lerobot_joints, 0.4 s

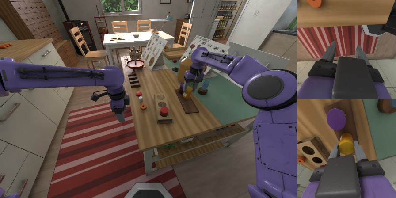R joints 128 12 19 53 5 -93 37, 644 -266 878, 0 1 -100, -3 -100 -1, 47. L joints 151 25 39 110 -18 -79 -17, 445 129 879, 0 0 -100, -100 -4 0, 64. Torso joints 553. Base. Camera 133 -1 1279, 72 0 -69, 0 -100 0
{"right_j1.pos": 128.2, "right_j2.pos": 12.3, "right_j3.pos": 19.0, "right_j4.pos": 53.4, "right_j5.pos": 5.5, "right_j6.pos": -93.4, "right_j7.pos": 37.1, "right_grip.pos": 50, "left_j1.pos": 151.4, "left_j2.pos": 24.8, "left_j3.pos": 39.2, "left_j4.pos": 109.9, "left_j5.pos": -17.8, "left_j6.pos": -78.6, "left_j7.pos": -17.0, "left_grip.pos": 68, "t1.pos": 553.0, "forward.pos": 0.0, "left.pos": 0.0, "turn_left.pos": 0.0}

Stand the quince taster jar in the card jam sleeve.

{"right_j1.pos": 131.4, "right_j2.pos": 13.7, "right_j3.pos": 25.8, "right_j4.pos": 57.6, "right_j5.pos": 1.3, "right_j6.pos": -96.3, "right_j7.pos": 13.4, "right_grip.pos": 45, "left_j1.pos": 151.5, "left_j2.pos": 24.9, "left_j3.pos": 39.2, "left_j4.pos": 110.0, "left_j5.pos": -17.8, "left_j6.pos": -78.5, "left_j7.pos": -17.0, "left_grip.pos": 68, "t1.pos": 553.1, "forward.pos": 0.0, "left.pos": 0.0, "turn_left.pos": 0.0}
